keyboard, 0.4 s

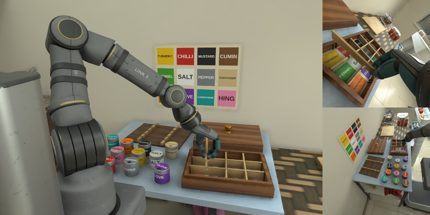R 128 384 709, -3 100 6, 99 4 -15, 0, tips 13 32 104, 18 45 104, 4 45 102. Base. Camera 478, -1 30 95, 100 3 0

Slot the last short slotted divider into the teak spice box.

> d1 f3 e1 j1
